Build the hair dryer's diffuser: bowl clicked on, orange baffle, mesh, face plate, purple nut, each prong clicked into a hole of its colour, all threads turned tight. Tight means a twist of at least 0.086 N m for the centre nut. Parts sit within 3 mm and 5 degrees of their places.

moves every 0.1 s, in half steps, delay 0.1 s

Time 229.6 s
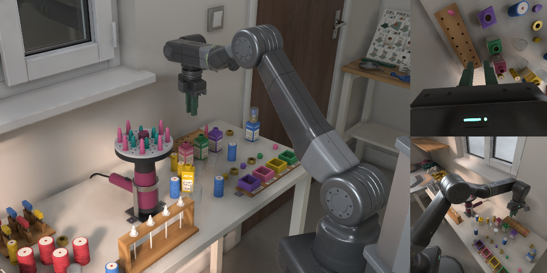C527 R493672622500600500554500416021e534587541

R538556584500498500500
R540560580
R538562573
R536564559502498501500
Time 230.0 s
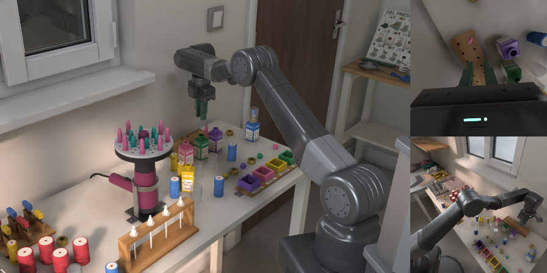C527 R501685640500600499555499416021e535605555

R527564538
R514564517
R505556504
R503538499
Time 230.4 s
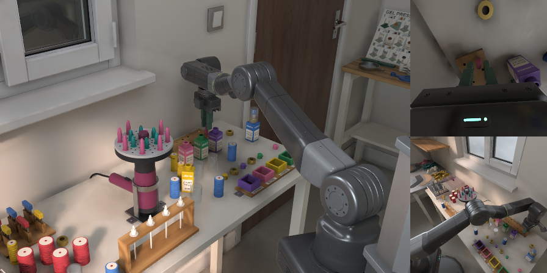C527 R505699648500600500555500417021e536618563

R502520496
R501506498
R501500498
hold
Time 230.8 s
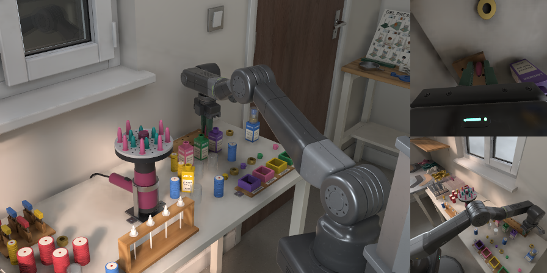C527 R505704648500600500555500417021e536621563

hold
R501498498500500500479
hold
hold
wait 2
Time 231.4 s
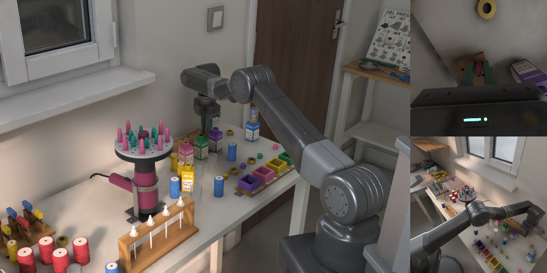C527 R505704648500600500555500417012e536621563

hold
R503490499
R503476499
R498458490
R487446470
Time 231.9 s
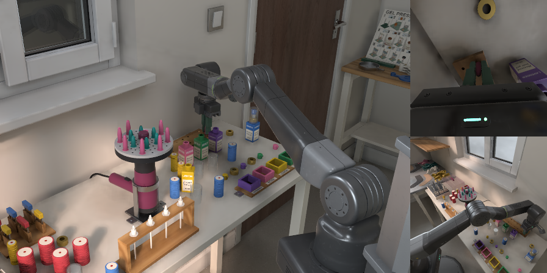C527 R505702648500600500555500417011e536620563

R476440449
R467438434500498500500
R464436426
R460436420
